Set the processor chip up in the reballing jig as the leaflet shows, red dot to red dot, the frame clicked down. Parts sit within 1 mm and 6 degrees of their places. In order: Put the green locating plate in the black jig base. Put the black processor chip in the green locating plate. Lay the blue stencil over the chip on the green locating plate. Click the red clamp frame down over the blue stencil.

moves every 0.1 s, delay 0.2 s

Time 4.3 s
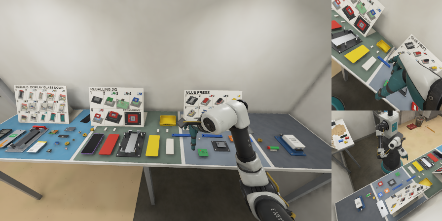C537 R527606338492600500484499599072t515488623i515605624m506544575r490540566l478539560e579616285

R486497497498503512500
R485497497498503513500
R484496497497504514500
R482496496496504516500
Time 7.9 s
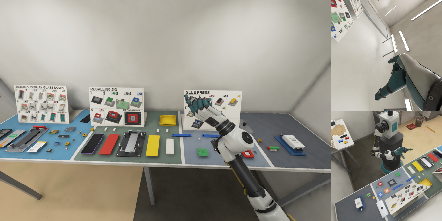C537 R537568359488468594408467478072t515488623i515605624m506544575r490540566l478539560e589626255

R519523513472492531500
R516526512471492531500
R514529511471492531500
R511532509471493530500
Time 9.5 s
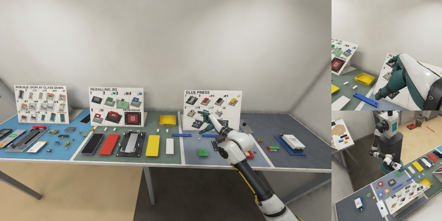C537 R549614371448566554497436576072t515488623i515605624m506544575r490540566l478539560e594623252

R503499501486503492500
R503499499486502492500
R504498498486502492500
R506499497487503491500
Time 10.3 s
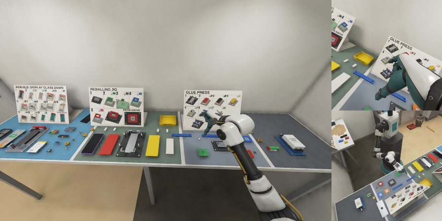C537 R554617370470591528494469595072t515488623i515605624m506544575r490540566l478539560e588622267

R509517492490507486500
R507519492492507487500
R504521493494506488500
R501522495497504489500
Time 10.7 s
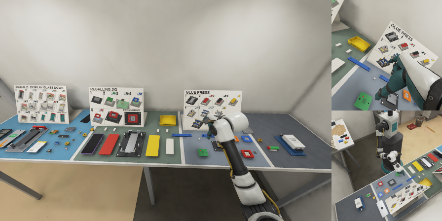C537 R559623367490598516499484599072t515488623i515605624m506544575r490540566l478539560e577626271

R499522495498503490500
R499521494498502490500
R498519493498502490500
R497517493498502490500
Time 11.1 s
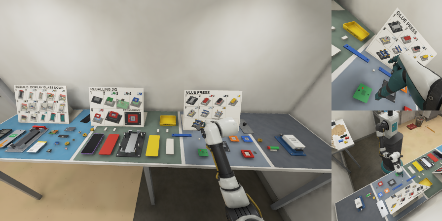C537 R561632366503599512502488599072t515488623i515605624m506544575r490540566l478539560e565631270

R497516492498501491500
R497514491498501491500
R497513491497501492500
R496511491497501492500
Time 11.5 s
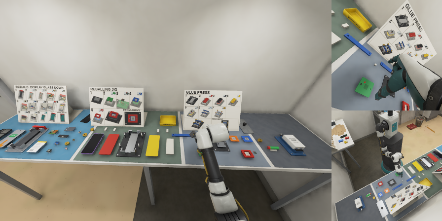C537 R561639363516598509503490599072t515488623i515605624m506544575r490540566l478539560e556634267

R496509492497500493500
R495509492498500493500
R496507492498500494500
R496506493498500494500
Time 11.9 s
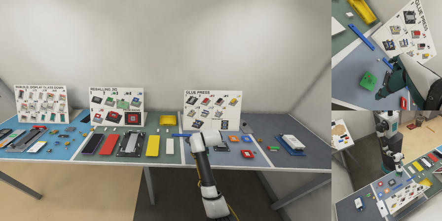C537 R560645359528596505503494600072t515488623i515605624m506544575r490540566l478539560e549636264

R496504494498500495500
R496504494498500496500
R497503495498500497500
R498502496498499497500
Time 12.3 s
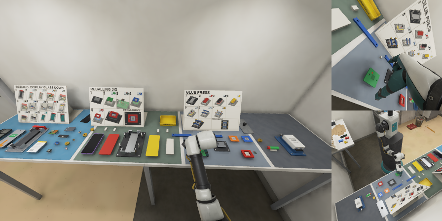C537 R559647357534594502503496600072t515488623i515605624m506544575r490540566l478539560e543637261

R498501497
R498500497500500498500
hold
hold
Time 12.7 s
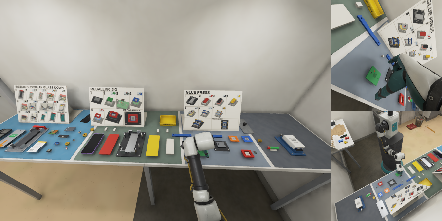C537 R559649356538592500502499600072t515488623i515605624m506544575r490540566l478539560e541637260

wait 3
R499497499
hold
hold
R499498499
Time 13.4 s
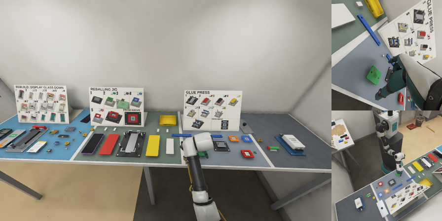C537 R559649355539592501502498600072t515488623i515605624m506544575r490540566l478539560e540637260

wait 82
R499501499t500505502i500490502
R499503499t500512502i500483502
R499505499t500511501i500484501
R499505499t500512500i500490500
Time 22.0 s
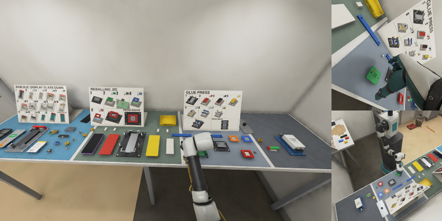C537 R559649355539592501502498600070t515489623i515603624m506544575r490540566l478539560e540637260

R499505499t500509500i500496500
R499504499t500503500i500495500l501500499
R499504500t500513500i501483499m500500497r500500498l501501498
R499505500t500502500i500498500m500499500r501500500l501500500
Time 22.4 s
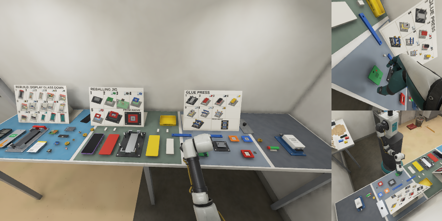C537 R558652355539592501502498600046t515504625i515586626m506544575r490540566l478539560e540638259

R499505499t501515499i501491499m500500498r500500498l500500499
R499505499t500497499i500510500m500500501r500500501l500500501
R499508499m500500501
R499512499t499493500i499509500
